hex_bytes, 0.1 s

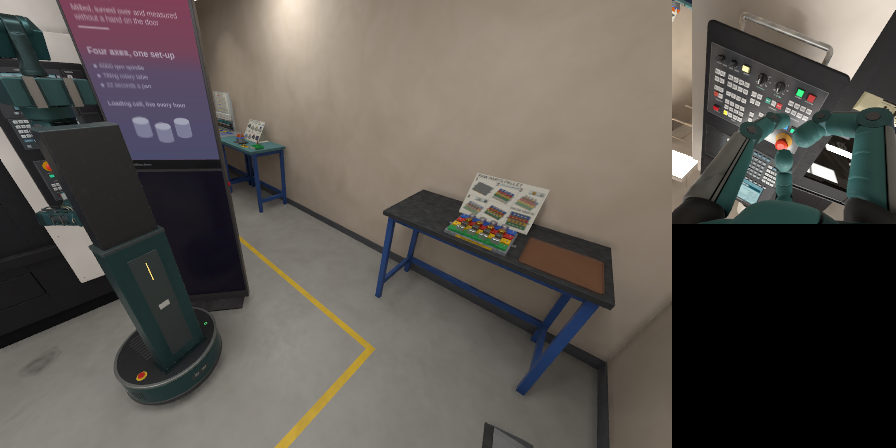R -1399 618 1213, -60 5 80, -79 -17 -59, 10, tips 0 0 152, 17 10 113, -17 10 112. Base. Camera 775, 2 50 87, 100 -4 0

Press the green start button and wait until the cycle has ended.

800800800800800800EF3800800800800800800800800800800800800
